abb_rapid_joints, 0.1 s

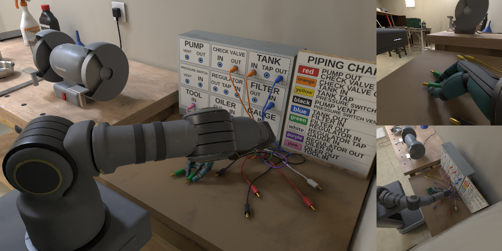R joints 47 85 52 63 -16 95 -76, 402 -37 9, -70 13 -70, 9 99 10, 5, tips 17 27 104, 13 52 105, 5 37 57. Torso joints 546. Base. Camera -118 -407 550, 69 51 -51, 59 -81 -1
MoveAbsJ [47.2,85.3,52.2,63.3,-16.1,95.2,-75.6], vmax, fine, tool0;
g_MoveTo 5.2;
Set_thumb [17.2,26.5,104.0];
Set_index [13.2,51.8,105.0];
Set_middle [5.4,37.0,57.2];
Set_torso [546.2];
Set_base [0.0,0.0,0.0];

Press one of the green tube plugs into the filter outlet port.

MoveAbsJ [47.2,85.6,52.1,63.2,-16.2,95.1,-75.8], vmax, fine, tool0;
g_MoveTo 6.7;
Set_thumb [16.3,25.6,104.2];
Set_index [12.6,52.9,105.3];
Set_middle [5.4,37.0,57.3];
